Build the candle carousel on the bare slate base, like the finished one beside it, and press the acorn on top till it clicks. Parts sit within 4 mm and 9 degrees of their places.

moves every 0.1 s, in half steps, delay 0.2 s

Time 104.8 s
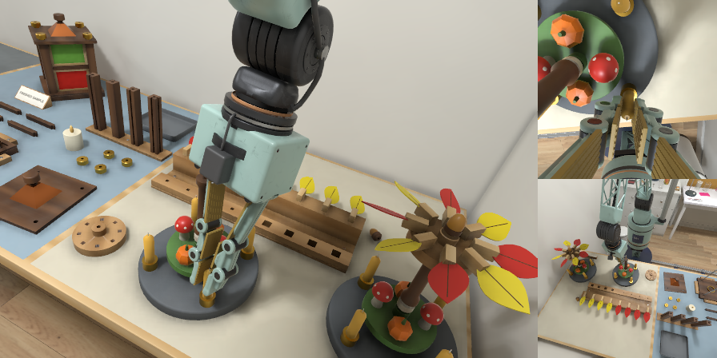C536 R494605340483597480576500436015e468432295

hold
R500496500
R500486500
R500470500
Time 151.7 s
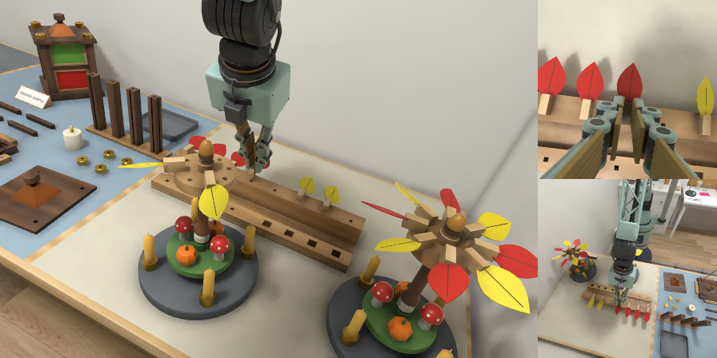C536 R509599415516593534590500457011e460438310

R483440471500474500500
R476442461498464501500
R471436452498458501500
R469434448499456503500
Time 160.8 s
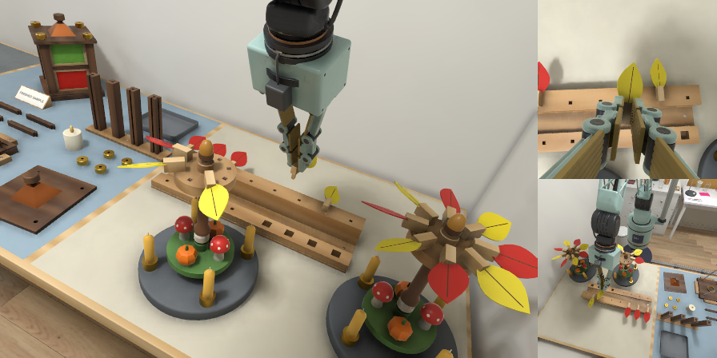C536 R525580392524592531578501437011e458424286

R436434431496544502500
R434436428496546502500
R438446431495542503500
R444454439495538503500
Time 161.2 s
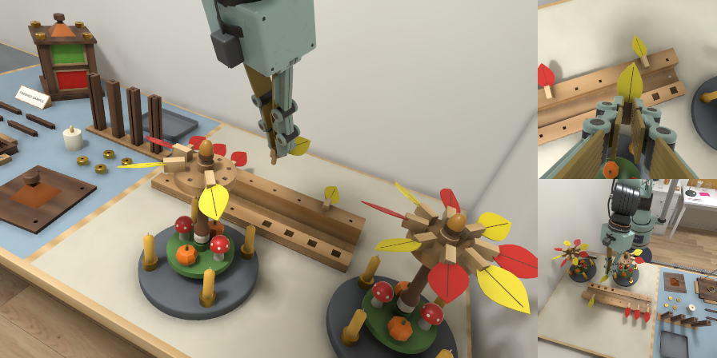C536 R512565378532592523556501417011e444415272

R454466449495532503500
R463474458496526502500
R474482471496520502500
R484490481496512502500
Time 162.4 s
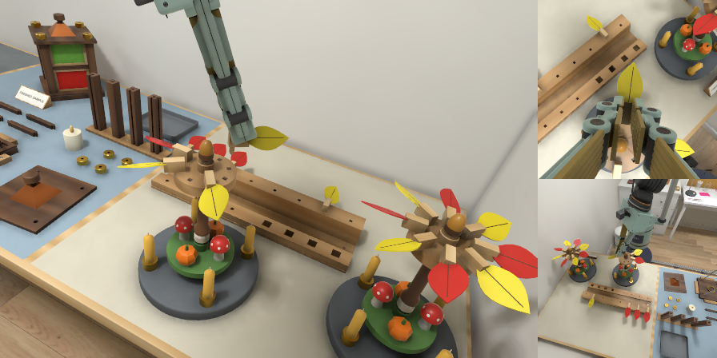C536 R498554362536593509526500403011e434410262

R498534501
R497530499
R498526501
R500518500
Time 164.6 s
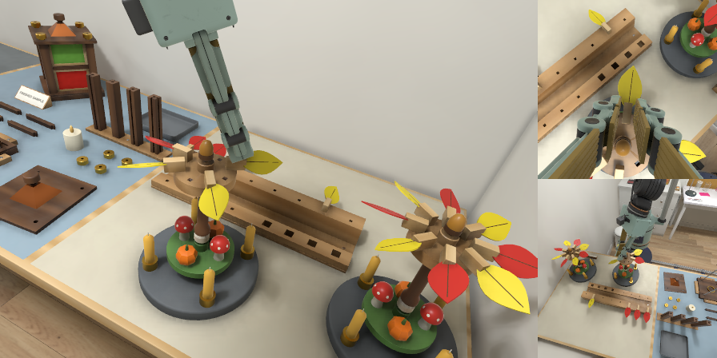C536 R498558363535593512527502404019e435411263

R498518584500464500500
R496542598500458500500
R496564603502458499500
R496578598502458499500
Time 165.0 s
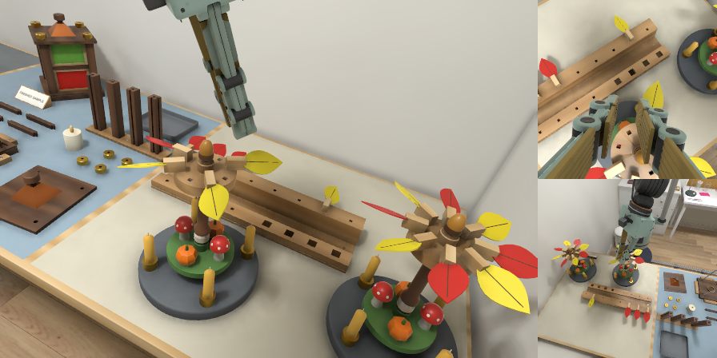C536 R497558377533593517546500411026e438414272

R496586594504458500500
R496590589504460500500
R497588587504462500500
R496586585504462500500
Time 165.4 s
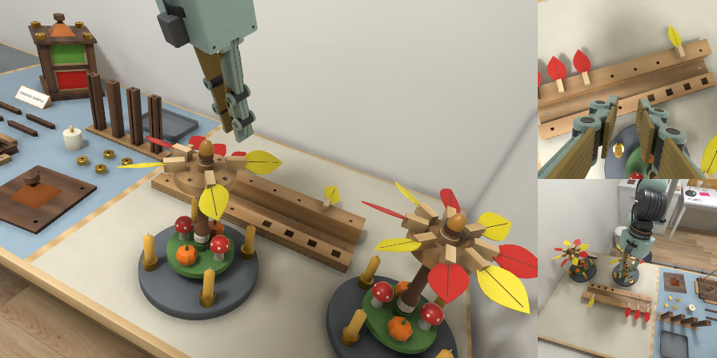C536 R496572394527593524567499426026e443420286

R498578575504466500500
R499568564504472500500
R497554551504478500500
R498542539504482500500
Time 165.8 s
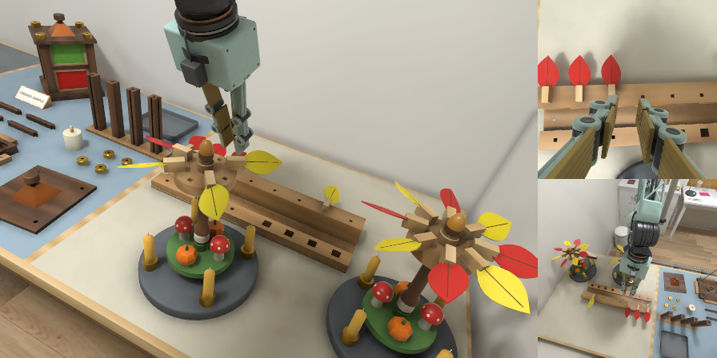C536 R496591413520593530585499447026e450434307

R497528526504486500500
R499516516
R499506507503496501500
hold
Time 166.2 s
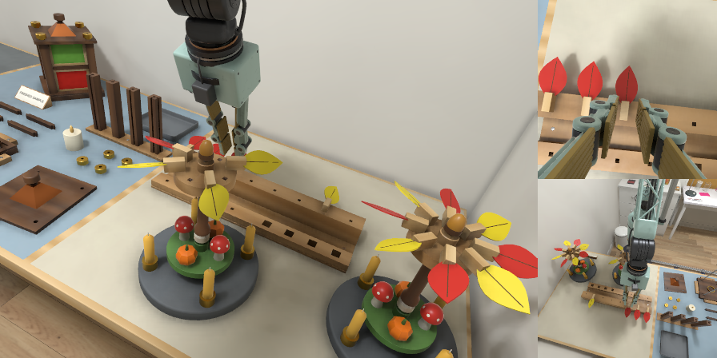C536 R495598421516593533590499457026e453438313

hold
hold
R500508500
R500518500
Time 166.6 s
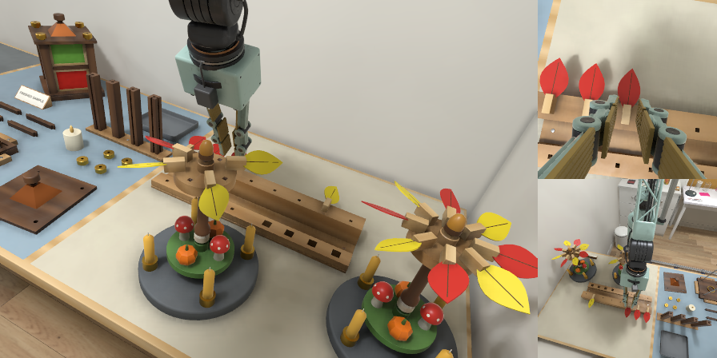C536 R495599421516593534591500458026e453438313

R501528502
R501532502500502500500
R500526500
R500518500500500500474
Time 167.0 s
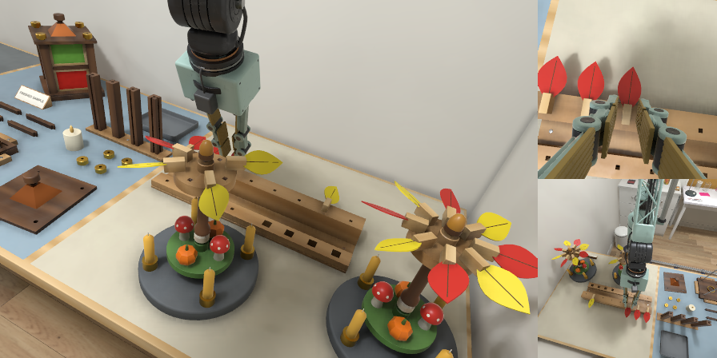C536 R495602421516593534591500458026e454440314

hold
hold
hold
hold
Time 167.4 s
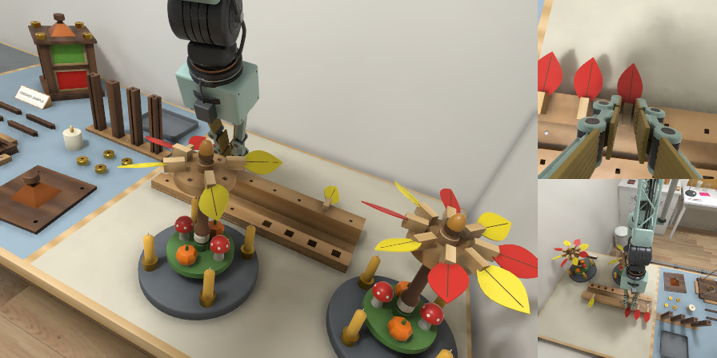C536 R495606421516593534591500458012e454442316

R500490500
R500476500
R500460500
R499452498500502500500
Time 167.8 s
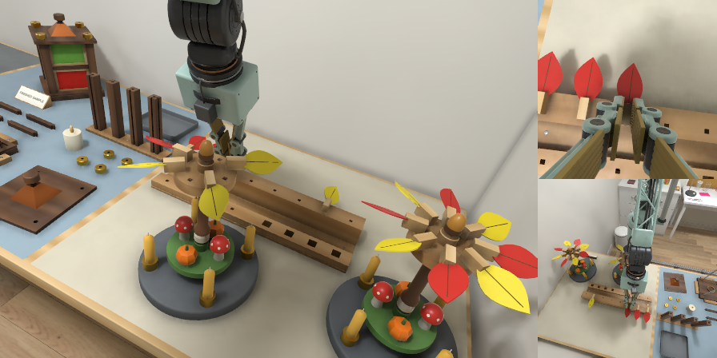C536 R495605421516593534591500458011e454441315

R500448491500508500500
R501444479500516500500
R502440461500528500500
R501436445500538500500
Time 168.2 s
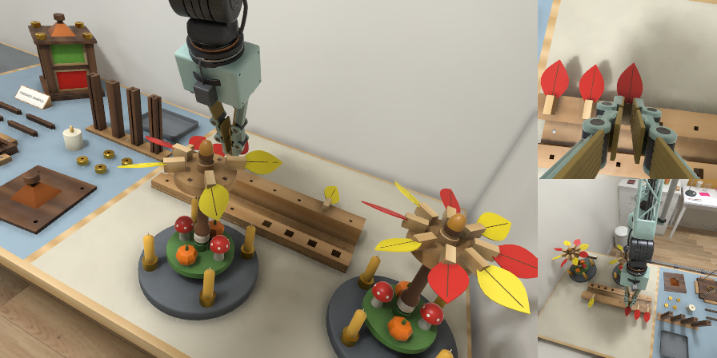C536 R495595420517593534589500455011e451435309

R502430434497548499500
R503426427496552500500
R505420421496556500500
R504414415496562500500
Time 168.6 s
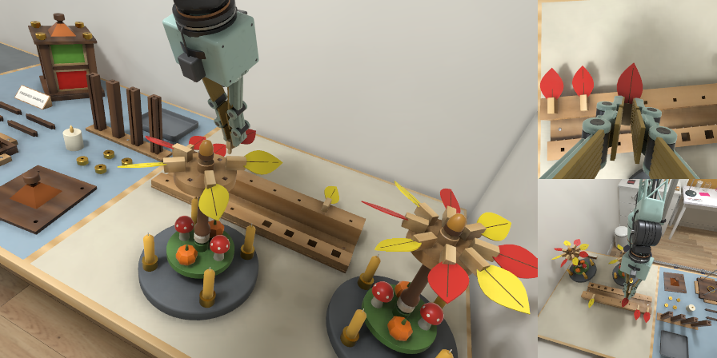C536 R496581409525592529573502432011e445426297

R502410411496566500500
R501408410495566498500
R504412411495564498500
R503420413496562500500
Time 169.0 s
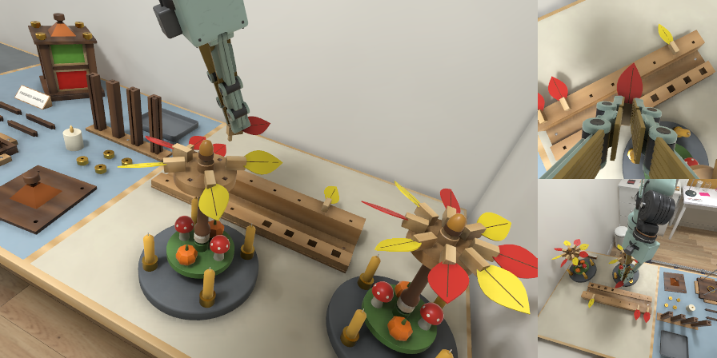C536 R496563391534593516538503407011e438418282

R504440415494562501500
R503466413494564501500
R503496418494562501500
R501516423496556500500
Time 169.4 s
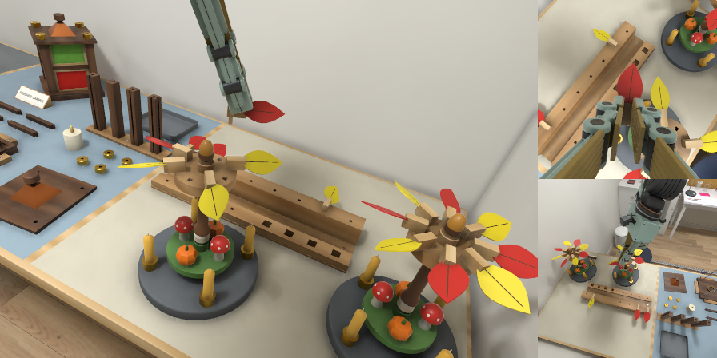C536 R497549376537593503501503400011e435414274

R501526436496546500500
R502528450496538500500
R501524466496528502500
R500518478496518502500
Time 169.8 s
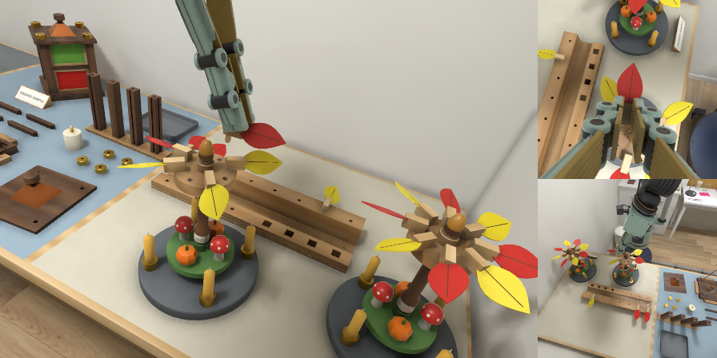C536 R497551359535593487460502408011e437414273

R498508487498508501500
R500504496
hold
hold
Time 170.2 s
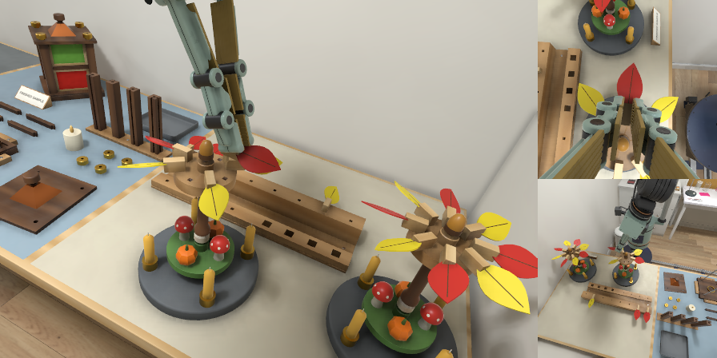C536 R497554355532593482450500413011e438415274

hold
R500512500502500499500
R500526500504500498500
R500534500505500497500
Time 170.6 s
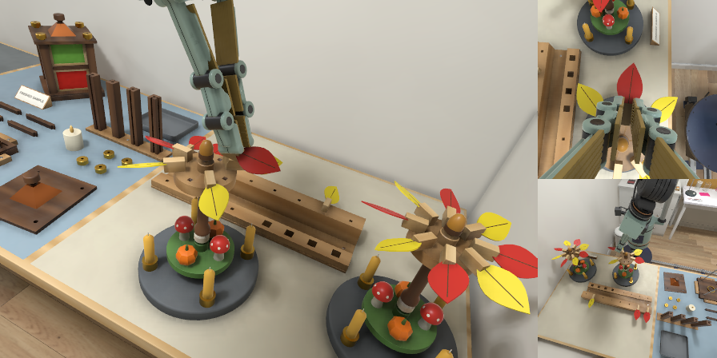C536 R497554355532593482450500413011e438415274

R499530498
R500522500
R500516500
R500510500
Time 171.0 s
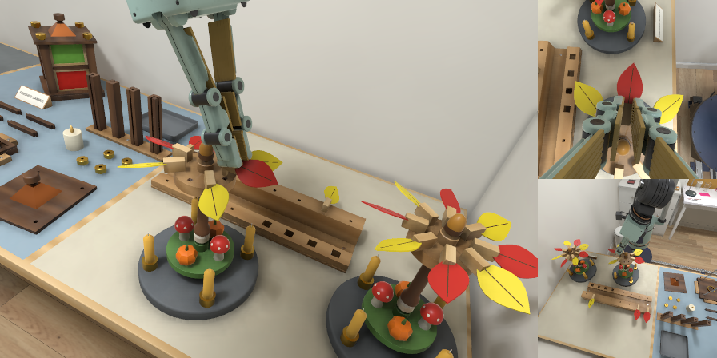C536 R497561355534593484450503413011e438415276

hold
hold
hold
R500504500
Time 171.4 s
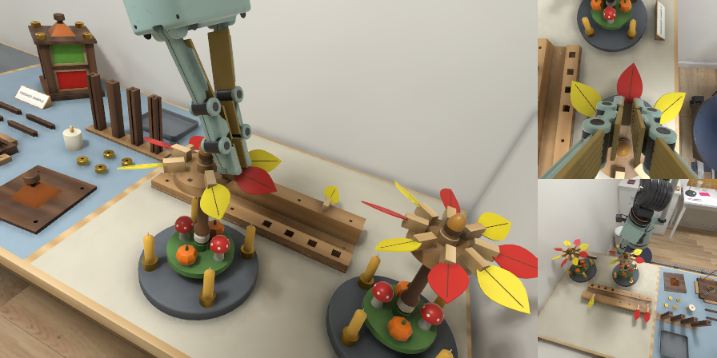C536 R497562355533593484450503413011e438416277

R500508500
R500510500
R500508500500500500510
R500504500500500500508
hold
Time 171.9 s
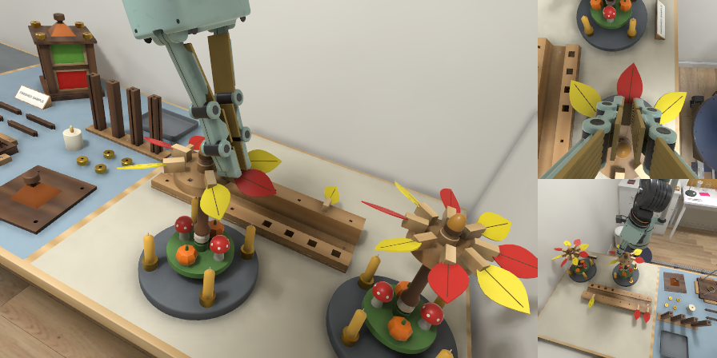C536 R497564355533593484450503413011e439416278

hold
R500498500
R500488500
R500474500500498500500
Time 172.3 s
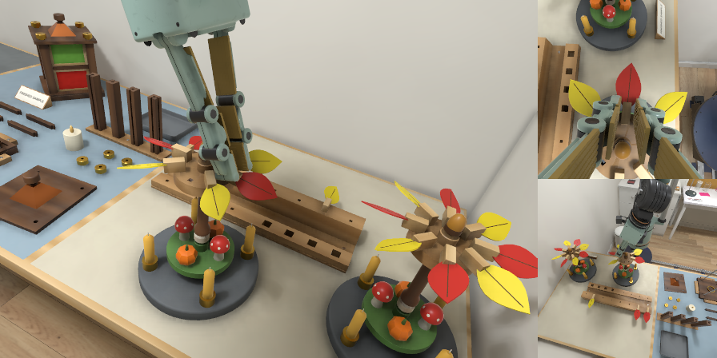C536 R497564355533593484450503413019e439416278

R502460504501494502500
R502458508501486502507
R507470519502468504500
R511486530502450508500
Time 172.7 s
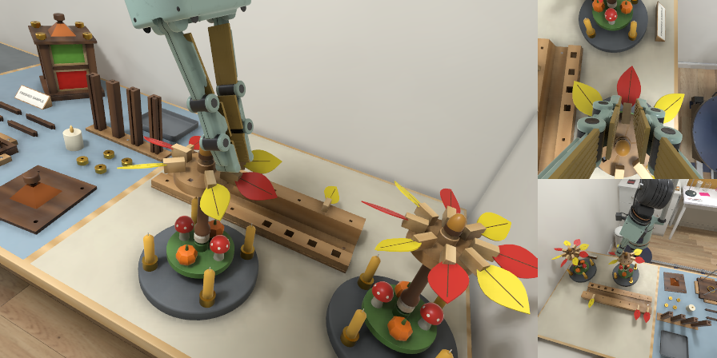C536 R497559355533593485452503413019e438415275

R514496536503440510500
R515496537503438510500
R512496537503438510500
R515498537500438509500
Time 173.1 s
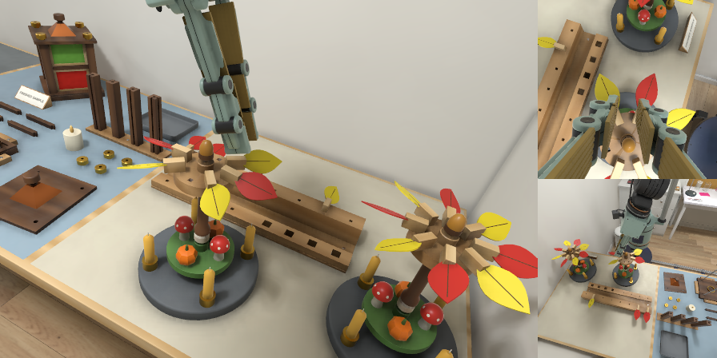C536 R499555361531595497486502401026e438413269

R512498537500440509500
R511500535500442509500
R508500534498442510500
R506504533497440508500
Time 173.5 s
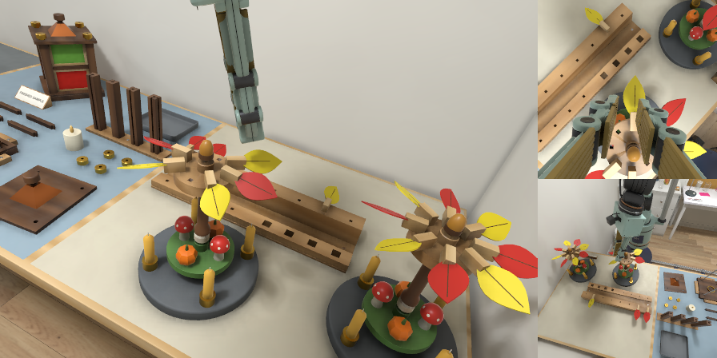C536 R502555368524597507524501403026e441413268

R502510535496438509500
R499516534496436509500
R494520537495432507500
R489524535492428506500
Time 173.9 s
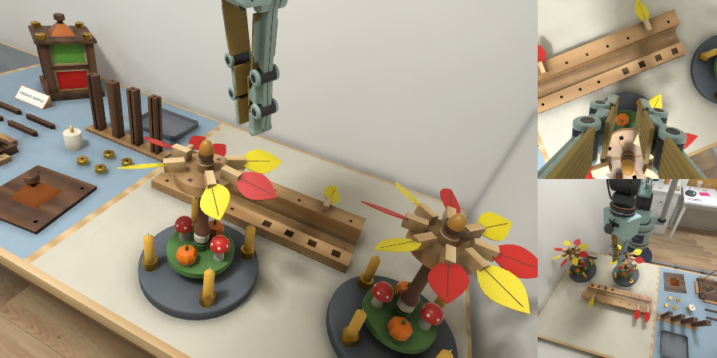C536 R503556376512598513566501425026e447416274

R486530539491426505500
R486534539489424505500
R483532538490424503500
R483534538489424501500
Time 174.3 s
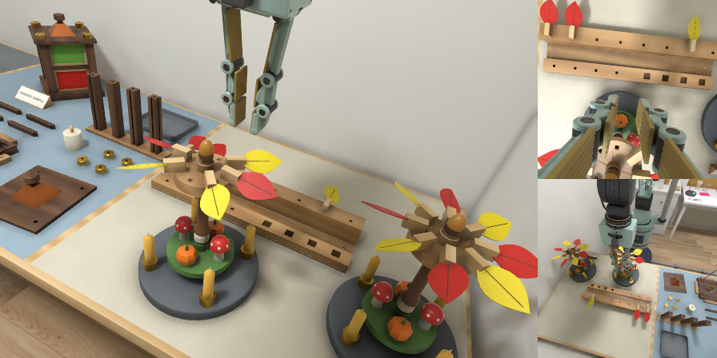C536 R501561383502600509595501468026e453422285

R482534536488424499500
R483534538490424498500
R483534538489424496500
R483534538490424494500
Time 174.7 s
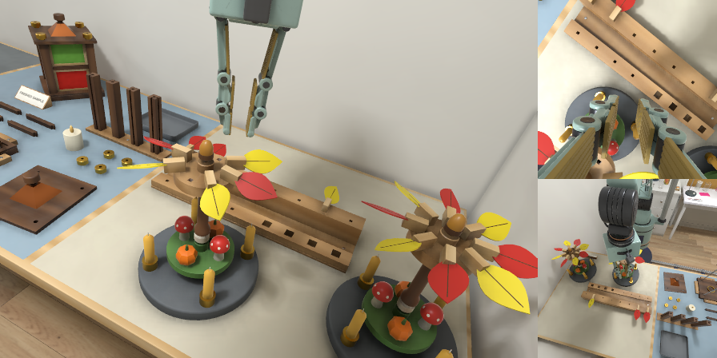C536 R497568391498600500598502522026e455429298

R484534539492424493500
R483532538494424492500
R485534537495424489500
R484534539496424488500
